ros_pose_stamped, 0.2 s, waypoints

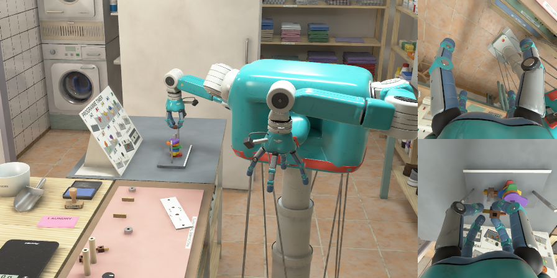R -340 -603 147, -13 -4 -99, 86 -50 -9, 23, tips 0 -17 121, 19 0 123, 0 19 123, -15 0 121. L 417 24 330, 0 0 -100, 0 -100 0, 126, tips 0 73 123, 73 0 123, 0 -73 123, -73 0 123. Base. Camera 1638 296 902, -87 -33 -35, -35 94 0
right_pose: {position: {x: -0.3405, y: -0.6031, z: 0.1468}, orientation: {x: -0.864, y: -0.498, z: 0.066, w: 0.016}}
right_gripper: {position: 0.0229}
right_thumb: {thumb_x: 0.0000, thumb_y: -0.0174, thumb_z: 0.1211}
right_index: {index_x: 0.0194, index_y: 0.0000, index_z: 0.1230}
right_middle: {middle_x: 0.0000, middle_y: 0.0188, middle_z: 0.1229}
right_ring: {ring_x: -0.0147, ring_y: 0.0000, ring_z: 0.1206}
left_pose: {position: {x: 0.4174, y: 0.0240, z: 0.3295}, orientation: {x: 1.000, y: 0.000, z: -0.001, w: 0.000}}
left_gripper: {position: 0.1261}
left_thumb: {thumb_x: 0.0000, thumb_y: 0.0727, thumb_z: 0.1231}
left_index: {index_x: 0.0728, index_y: 0.0000, index_z: 0.1231}
left_middle: {middle_x: 0.0000, middle_y: -0.0728, middle_z: 0.1231}
left_ring: {ring_x: -0.0728, ring_y: 0.0000, ring_z: 0.1231}
base: {forward: 0.0000, left: 0.0000, turn_left: 0.000}

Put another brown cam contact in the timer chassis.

right_pose: {position: {x: -0.3562, y: -0.6076, z: 0.1319}, orientation: {x: -0.864, y: -0.499, z: 0.070, w: 0.016}}
right_gripper: {position: 0.0090}
right_index: {index_x: 0.0128, index_y: 0.0000, index_z: 0.1205}
right_middle: {middle_x: 0.0000, middle_y: 0.0129, middle_z: 0.1207}
right_ring: {ring_x: -0.0144, ring_y: 0.0000, ring_z: 0.1204}
left_pose: {position: {x: 0.4183, y: 0.0236, z: 0.3296}, orientation: {x: 1.000, y: 0.000, z: 0.000, w: 0.000}}
base: {forward: 0.0001, left: -0.0002, turn_left: 0.001}
